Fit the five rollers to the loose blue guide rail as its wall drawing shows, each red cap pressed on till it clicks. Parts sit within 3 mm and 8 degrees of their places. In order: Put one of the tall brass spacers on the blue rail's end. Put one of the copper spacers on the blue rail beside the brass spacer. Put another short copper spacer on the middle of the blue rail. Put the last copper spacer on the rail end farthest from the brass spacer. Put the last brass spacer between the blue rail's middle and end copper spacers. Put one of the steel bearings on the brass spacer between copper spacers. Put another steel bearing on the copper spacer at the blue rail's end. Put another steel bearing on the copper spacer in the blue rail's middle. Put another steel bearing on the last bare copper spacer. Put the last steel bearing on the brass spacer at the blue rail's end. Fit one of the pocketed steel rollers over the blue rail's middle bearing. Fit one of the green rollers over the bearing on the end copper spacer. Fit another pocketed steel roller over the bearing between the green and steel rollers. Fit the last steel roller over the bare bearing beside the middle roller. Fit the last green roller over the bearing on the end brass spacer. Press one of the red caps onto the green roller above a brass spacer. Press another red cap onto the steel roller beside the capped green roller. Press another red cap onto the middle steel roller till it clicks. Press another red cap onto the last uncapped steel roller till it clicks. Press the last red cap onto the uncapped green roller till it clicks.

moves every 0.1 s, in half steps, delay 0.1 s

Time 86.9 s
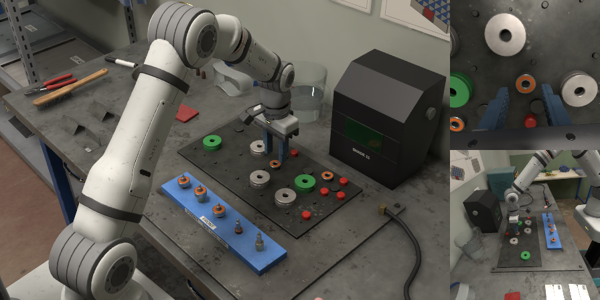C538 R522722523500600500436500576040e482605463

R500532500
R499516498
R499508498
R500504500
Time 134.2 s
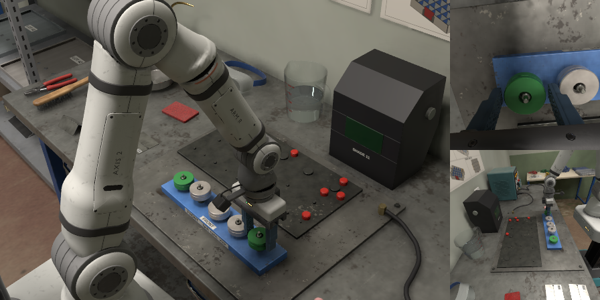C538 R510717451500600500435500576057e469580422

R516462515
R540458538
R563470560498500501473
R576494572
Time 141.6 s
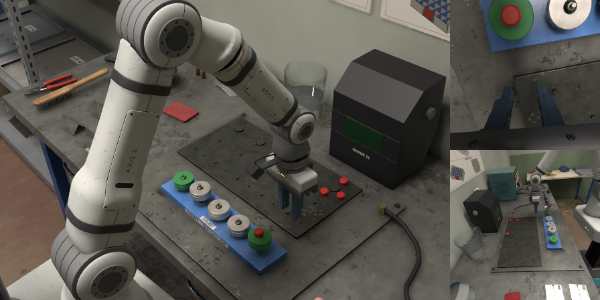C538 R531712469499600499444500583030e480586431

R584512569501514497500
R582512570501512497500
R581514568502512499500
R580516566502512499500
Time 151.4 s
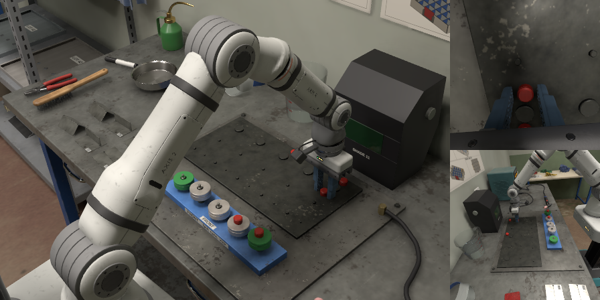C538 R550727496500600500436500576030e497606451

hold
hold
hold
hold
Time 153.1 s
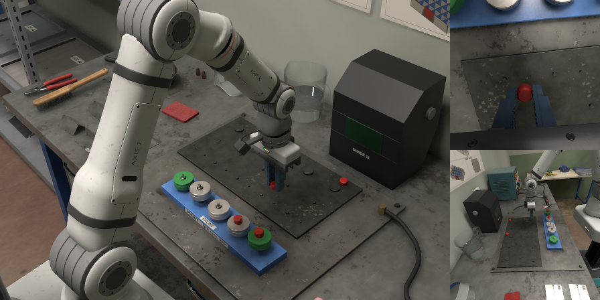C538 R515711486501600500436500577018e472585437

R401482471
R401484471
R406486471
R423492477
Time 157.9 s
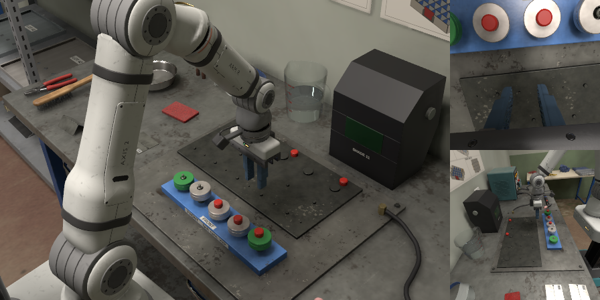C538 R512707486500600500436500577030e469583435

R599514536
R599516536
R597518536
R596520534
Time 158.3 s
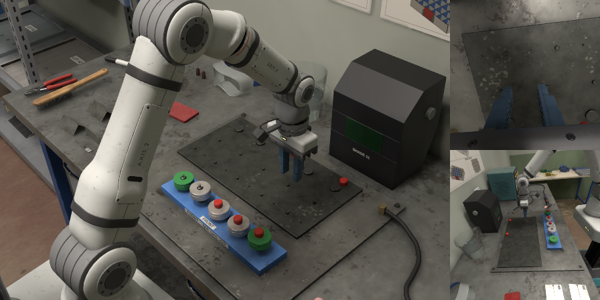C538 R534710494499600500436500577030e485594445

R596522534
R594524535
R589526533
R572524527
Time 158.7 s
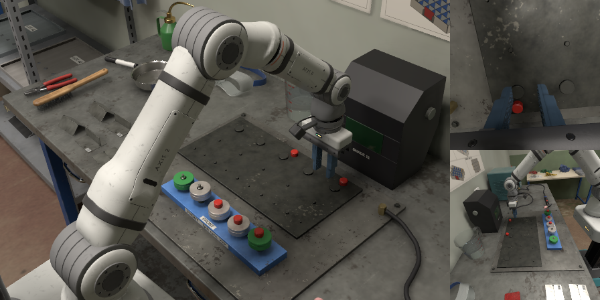C538 R554715502499600500436500577030e497606451

R549520518
R525510510
hold
hold
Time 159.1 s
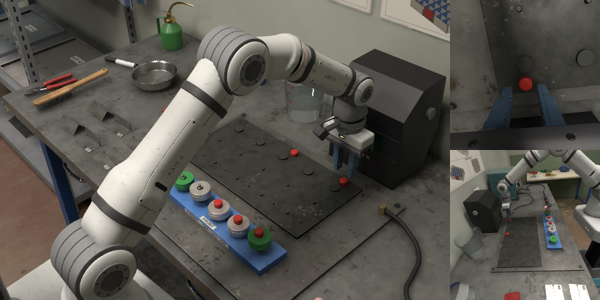C538 R563718505500600500436500577030e502612453

hold
hold
R500522500
R500540500
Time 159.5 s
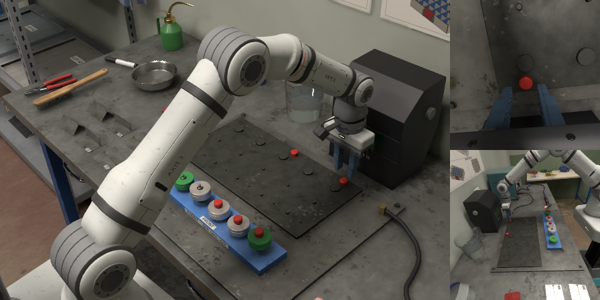C538 R563719505500600500436500577030e502612453

R500546500
R500530500
R499516498
R500506500
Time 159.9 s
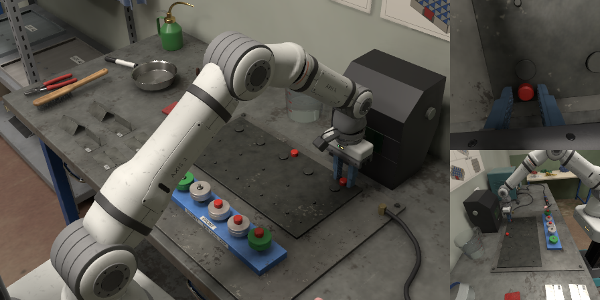C538 R562726505500600500436500577030e504615455

hold
hold
R500500500500500500470
hold
hold
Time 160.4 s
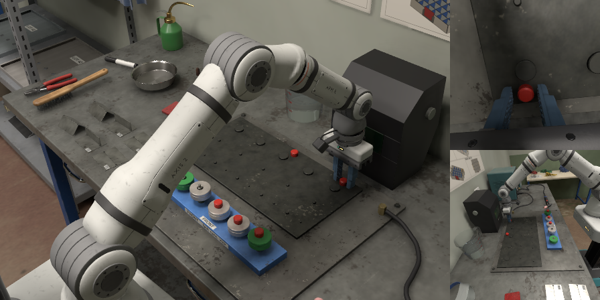C538 R563727505500600500436500577027e504616455

hold
hold
hold
R500488500
R500466500
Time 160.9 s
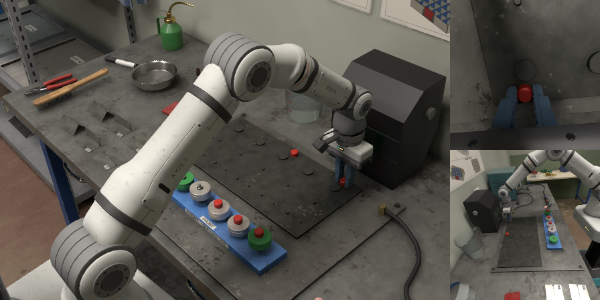C538 R563727505500600500436500577019e504616455

R479450495
R443448489
R408456483
R391464483
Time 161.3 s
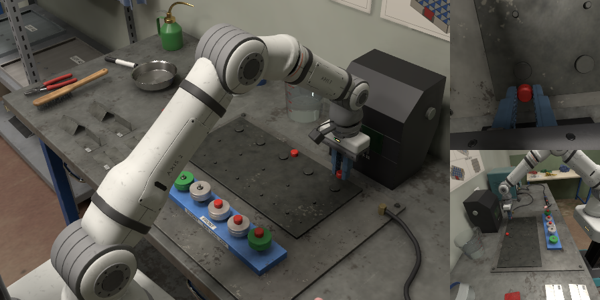C538 R556718504500600500436500577019e496606451

R386474481
R383478480
R385480479
R384482481
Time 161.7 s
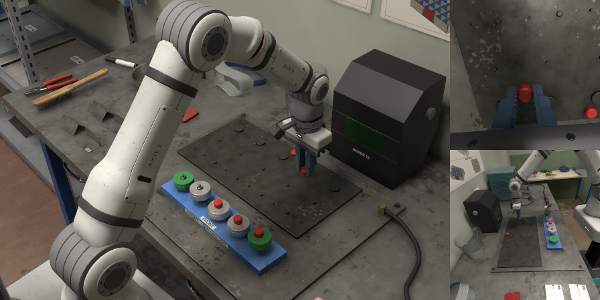C538 R533712500501600500436500577019e481593446

R384484481
R383486480
R383486480
R383488480
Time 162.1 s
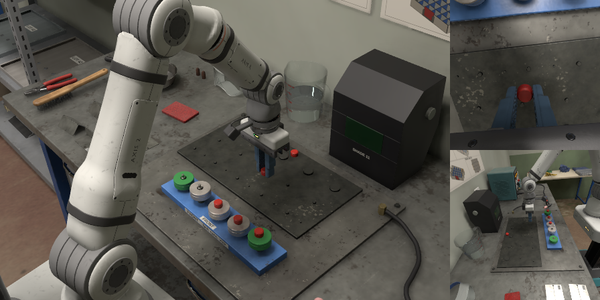C538 R509709496501600500436500577019e468585441

R384490481
R386492481
R399494482
R420500487
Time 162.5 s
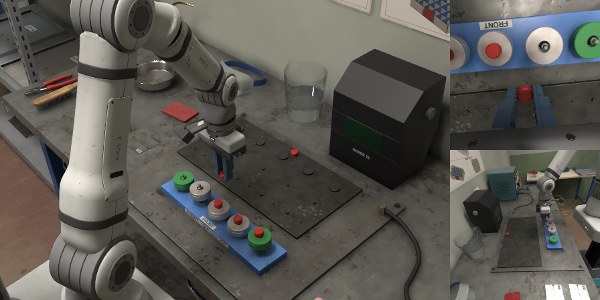C538 R486707492501600500436501577019e456580434

R450502493
R478502498
hold
hold
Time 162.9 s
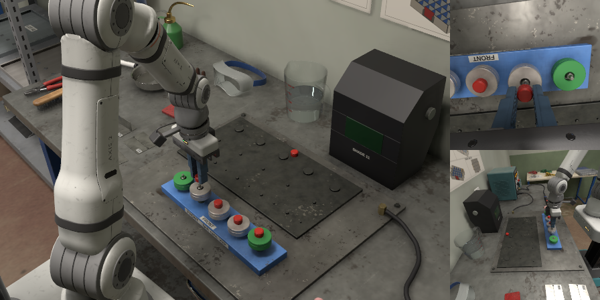C538 R477708490500600500436500577019e453579433

hold
R501508502
R501518502
R500522500
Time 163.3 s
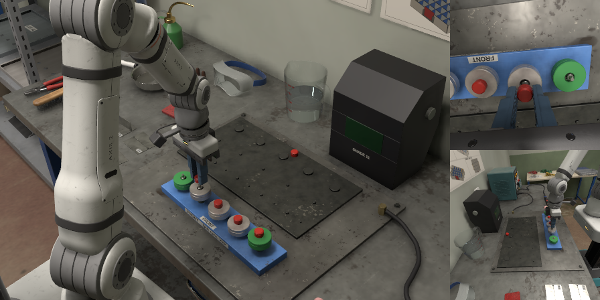C538 R477709490500600500436500577019e454580434

R500518500
R500514500
R500514500
R500514500
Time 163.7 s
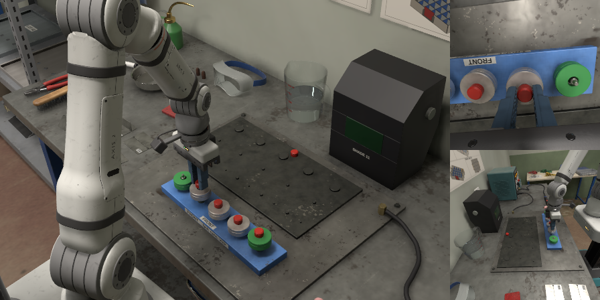C538 R477713490500600500436500577019e455581437

R500512500
R502512499
R502510499
R502504499
R502496499
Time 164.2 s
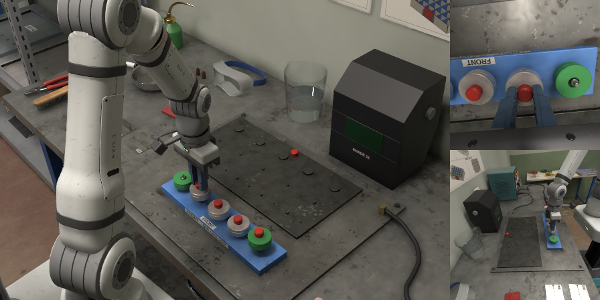C538 R477713490500600500436500577019e455581437

R502494499
hold
hold
R499500498
hold
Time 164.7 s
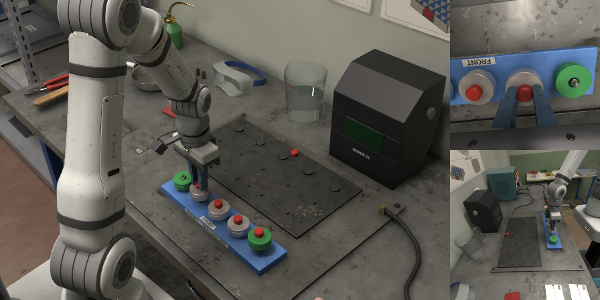C538 R477713490500600500436500577019e455581437

hold
hold
R500500500
R500500500500500500500
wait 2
R500500500500500500511
hold
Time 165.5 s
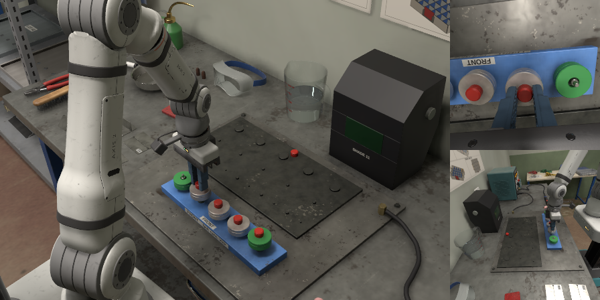C538 R477713490500600500436500577019e455581437

hold
hold
R503498503
R517492511
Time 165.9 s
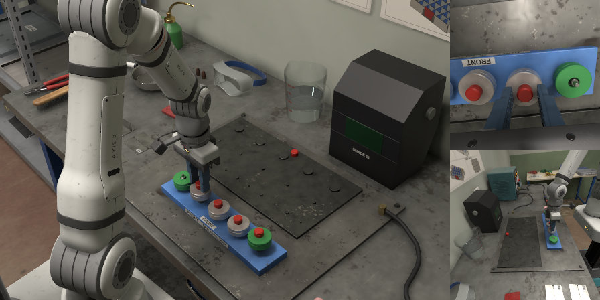C538 R477713490500600500436500577030e455581437

R535488525500502500500
R557490543500504500500
R572498554500506500500
R583502561500508500500
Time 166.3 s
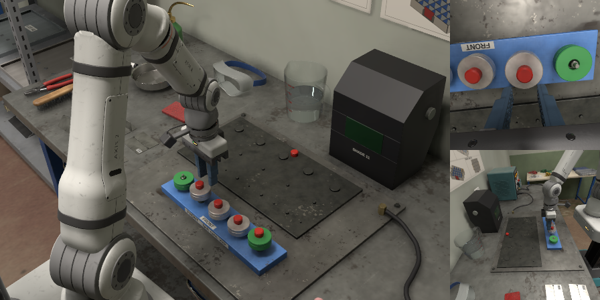C538 R485711497500600500437500578030e460584442

R585506562500508500500
R583506563500508500500
R583508563499506498500
R584508565501506497500
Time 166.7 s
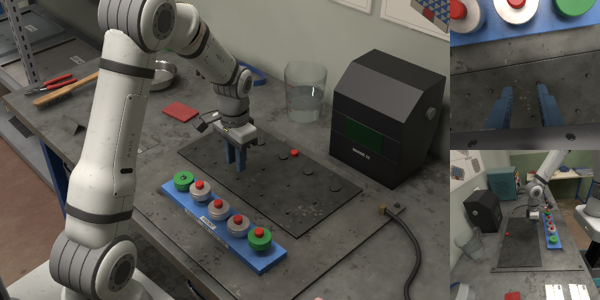C538 R502712509499600500442500581030e470591451

R584510565502508499500
R584512565502508499500
R583512563500508500500
R583514561499506498500
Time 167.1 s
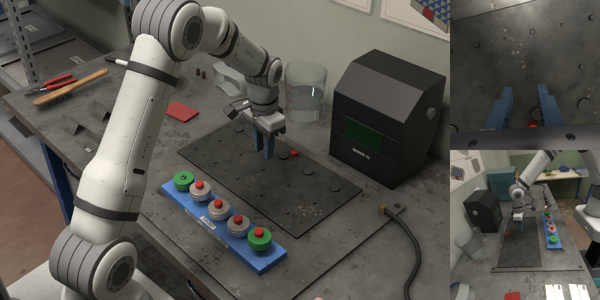C538 R519714522499600500446500584030e480602461

R579514558501506497500
R562516547502506499500
R542514533
R522508518
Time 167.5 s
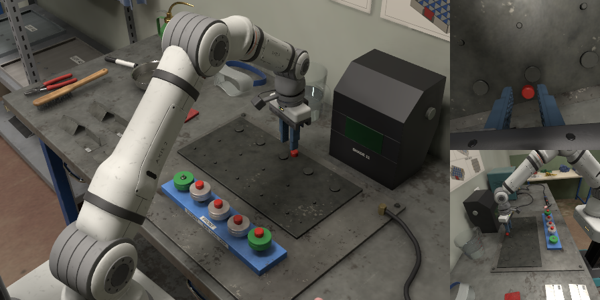C538 R534718533499600500449500586030e488614468

hold
hold
R499500498
hold
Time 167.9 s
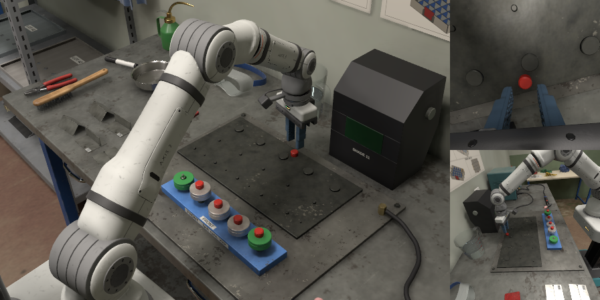C538 R535718535500600500449500586030e488615468

R500504500
R500522500
R498540501500502500500
R499542498
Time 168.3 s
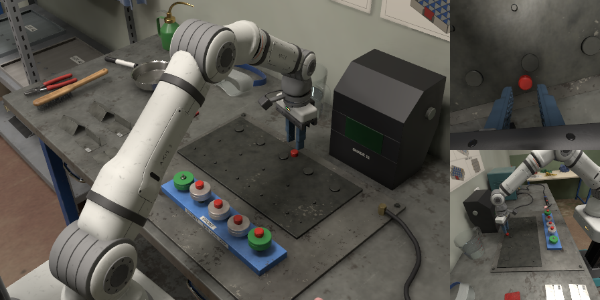C538 R535721535500600500449500586030e489616469

R500530500
R500516500
hold
hold
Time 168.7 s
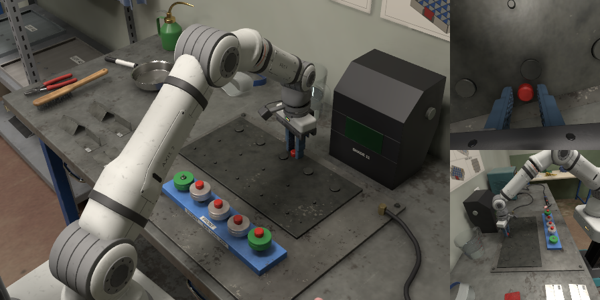C538 R535727535500600500450500587030e490618470

R499500498500500500470
hold
hold
hold
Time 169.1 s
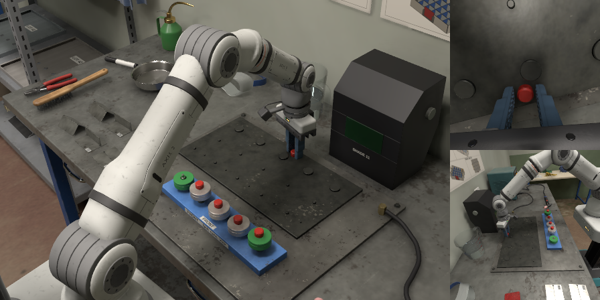C538 R535727535500600500450500587022e490618470

R500498500
R500484500
R500464500500498500500
R477448489499496498500
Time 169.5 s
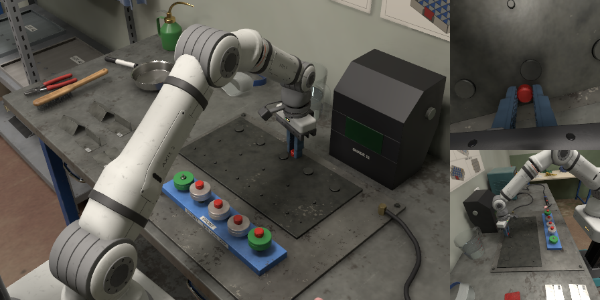C538 R535725535500600500450500587019e489617470

R443446474500494500500
R411454461500494500500
R397464453500492500500
R392472451498492501500
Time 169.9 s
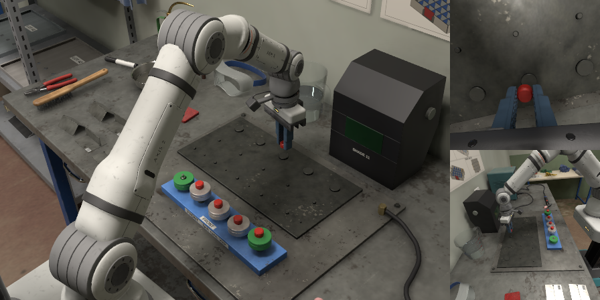C538 R523715529500600500447500585019e479603463

R392476451498492501500
R392480451498494501500
R392482451501494502500
R392484451501492502500
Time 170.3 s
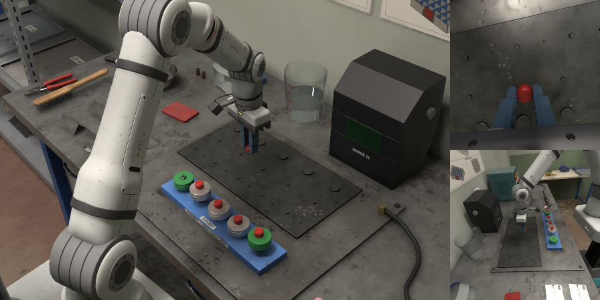C538 R501711519501600500442500582019e467592454

R392484451499492503500
R390486451498492501500
R391488453500494500500
R405494457500494500500
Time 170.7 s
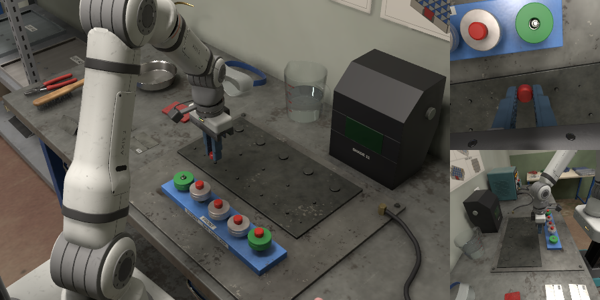C538 R479708509501600500438500578019e455584444

R428500467499494503500
R457504482499496503500
R483502494
hold
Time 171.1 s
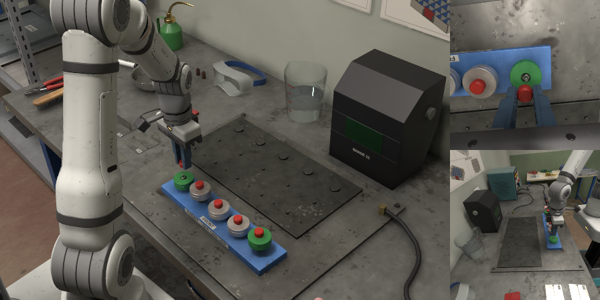C538 R466708503500600500436500576019e451582441

hold
hold
R500514500
R500524500
